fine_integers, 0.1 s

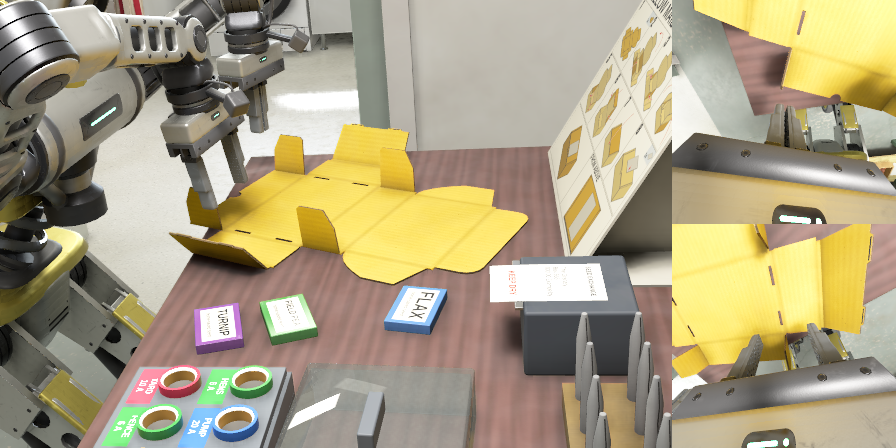R 302 -48 896, 12 9 -99, -26 -96 -11, 63. L 273 187 902, 0 0 -100, -28 -96 0, 3. Base. Camera 793 -1135 1377, -27 86 -42, 96 25 -9
30234,-4847,89607,-30080,4084,-1579,6292,27258,18698,90226,-31094,4412,39,280,0,0,0

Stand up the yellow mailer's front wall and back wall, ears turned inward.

33624,-5266,87810,-30653,4429,-2995,8864,27425,19446,89110,-31054,4701,-1,0,3,4,1
